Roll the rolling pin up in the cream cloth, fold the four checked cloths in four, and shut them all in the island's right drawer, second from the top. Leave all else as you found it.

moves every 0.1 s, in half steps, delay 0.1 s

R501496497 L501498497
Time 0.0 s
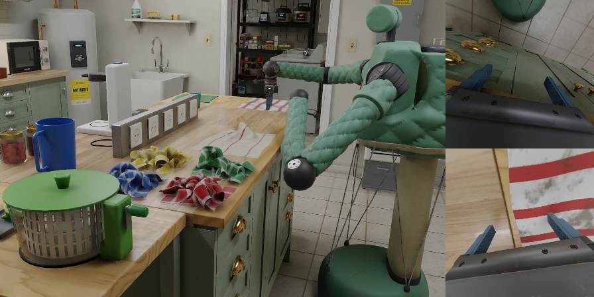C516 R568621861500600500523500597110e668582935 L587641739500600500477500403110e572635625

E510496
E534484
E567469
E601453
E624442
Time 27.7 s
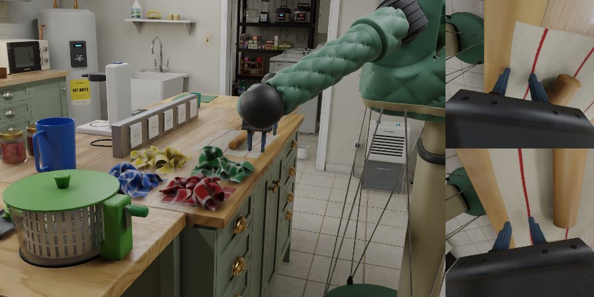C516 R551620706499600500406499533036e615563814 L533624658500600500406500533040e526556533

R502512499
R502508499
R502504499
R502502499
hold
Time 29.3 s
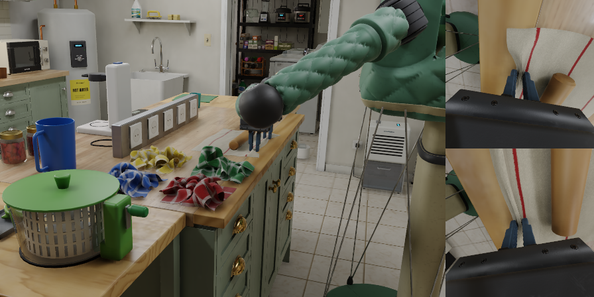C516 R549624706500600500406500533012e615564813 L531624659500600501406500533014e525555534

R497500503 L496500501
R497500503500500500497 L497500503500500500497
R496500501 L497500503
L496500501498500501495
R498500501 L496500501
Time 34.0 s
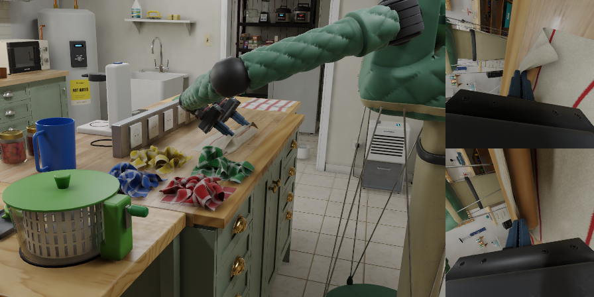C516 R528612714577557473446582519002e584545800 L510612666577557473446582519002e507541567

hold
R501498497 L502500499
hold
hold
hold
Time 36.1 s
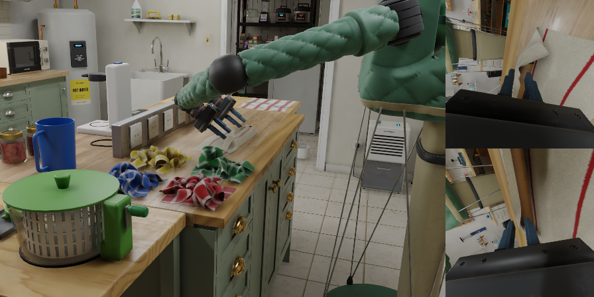C516 R522611715578557473446582519025e581543799 L505611668578557473446582519024e506539570

R485494505505500513500 L486494507505500513503
R486492507505500515500 L487490507505500515500
R486488507505500515505 L487488507505500515500
R485484505505500515500 L485484505505500515500
R487484505505500515500 L485484505505500513500
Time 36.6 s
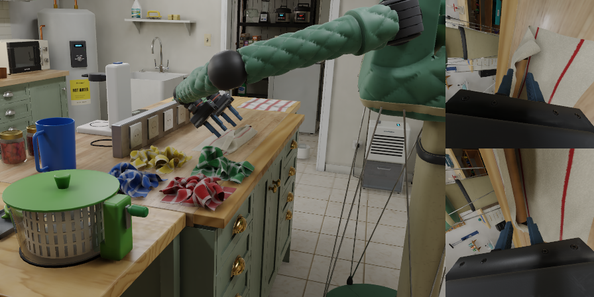C516 R517609717570568476436574522030e580537800 L500609670570568476436574523027e505535569

R492488503 L491488503503500509500
L499494503501500504503
hold
R503498501
hold
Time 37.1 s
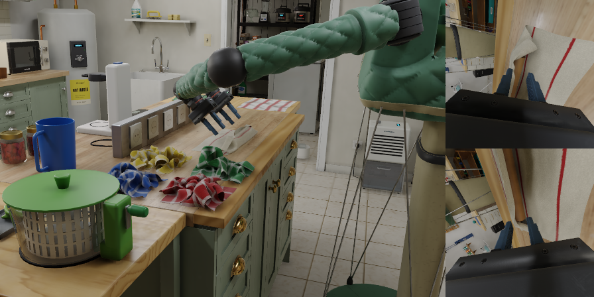C516 R516608717567571477433571523030e580536801 L498608670567571477434571524030e505534568

L504496499
hold
hold
hold
R513490493504500511504 L515490499502500512503e497490503
R523482488507500521508 L527484499505500521507e498480484
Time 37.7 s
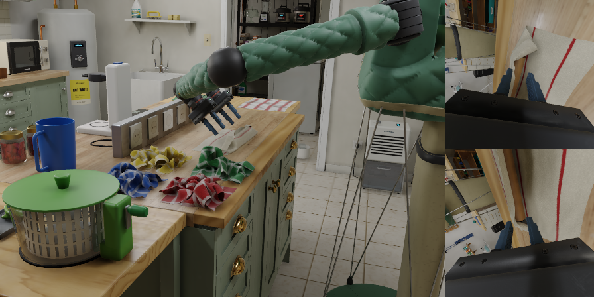C516 R516608717566571477433570524030e580536801 L499608670567571477433570524030e505534568

R531478485509500526500 L535478498509500526500
R533484484509500526503 L537484496509500526504
R531486485509500526500e512480517 L534486494509500526500
R530492488509500526504 L534492494509500525503
R531494487509500526500 L535494492509500525500
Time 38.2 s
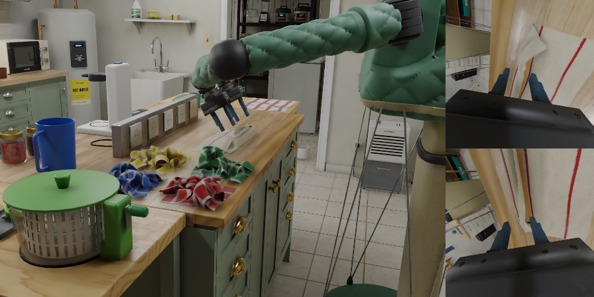C516 R523604714548586484418550529045e586530808 L507604669548586483419551528044e506528558

R536498487509500525505 L537498489509500526506
R540500486509500526500 L540500488509500526500
R545504484509500526505 L546502486510500528505
R552506484508500529500 L550506485510500528500e509496471
R549508483508500529505 L549508483510500528504
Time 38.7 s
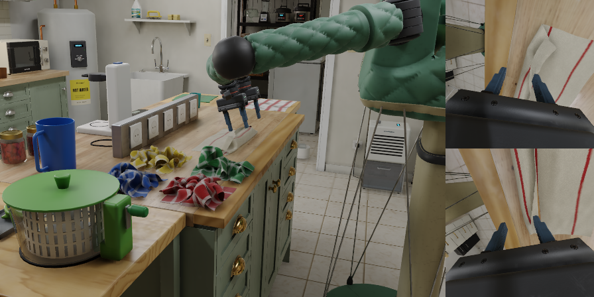C516 R533605710525596492409527532055e592527814 L518605666525597491409526532055e508526548

R540510488510500528500e512500509 L540510486510500528500
R530512489509500526500e506500504 L531512491509500526500
R519514493507500519500 L520514495506500517500
R513516495503500509504 L514516497503500509505
R508520499501500504500 L508518497502500506500
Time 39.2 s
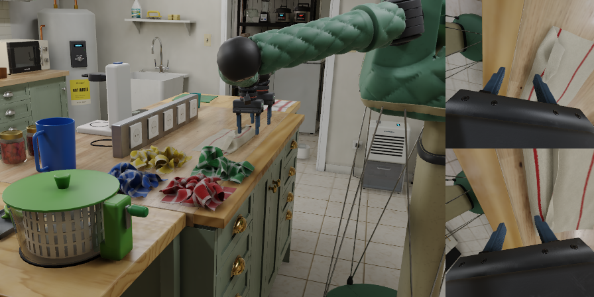C516 R541609707504600499406504533064e596527817 L525609663504600498406504533064e511526542

R508522499501500504500 L508520497501500504500
R506518500501500504500 L506518500501500504500
R504510499501500504503 L504512501502500506500
R500506500502500506500 L500506500502500506500
R494502502502500506500 L494502502502500506503
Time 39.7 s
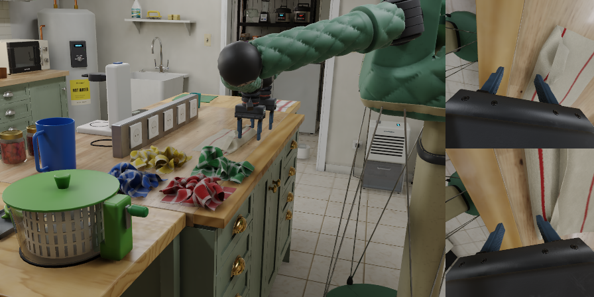C516 R542614707500600500406500533067e597530816 L526614663499600500406499533064e512529541

R487500507502500506500 L487500505502500506500
R482500508502500506500 L482500508502500506500
R480500509502500506500 L478500510502500506500
R477498508502500506500 L478498510502500506500
R477498508503500508500 L477498508502500506500
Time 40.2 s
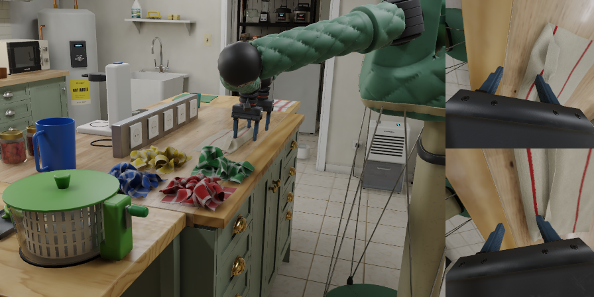C516 R537614709495600502406494533067e596530816 L521614665494600502406494533067e512529542

R479500507503500508500 L479500507502500506500
R483500506503500508500 L484500508503500508500
R485502505503500508500 L486500507503500508500e495498510
R486502507503500508500 L487502507503500508500
R486504507503500508500 L487504505503500508500
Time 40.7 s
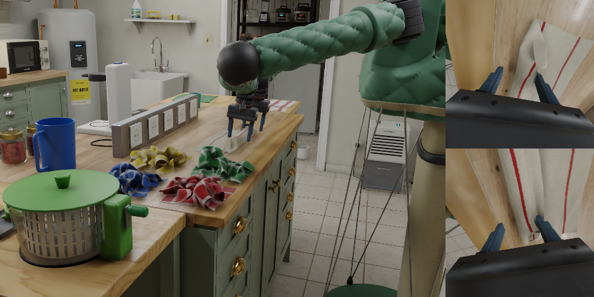C516 R532615710489599504406488533067e596530816 L516615667489599504406488533067e511529543

R487506505503500508500 L487506505503500508500
R489506504503500508500 L487504505503500508500
Re495498498 L493502505
R499498503
hold
